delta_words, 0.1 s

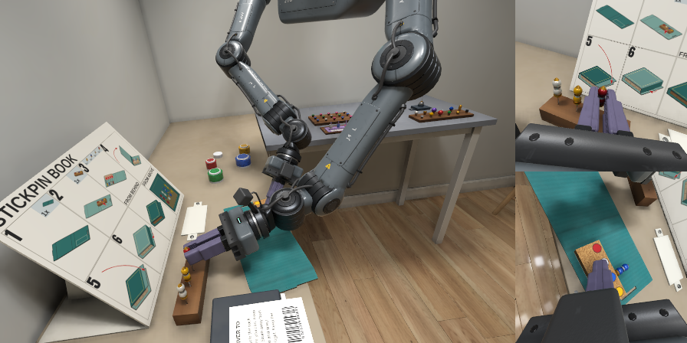R -3 417 568, -44 70 -56, -86 -50 4, 0. L -159 374 370, -93 19 -32, -32 1 95, 12. Base. Camera 453, -4 48 87, 100 8 0

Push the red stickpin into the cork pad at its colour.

R down 4 away 1 tipaway 0 L up 25 away 1 tipright 1 close 12 B500500500
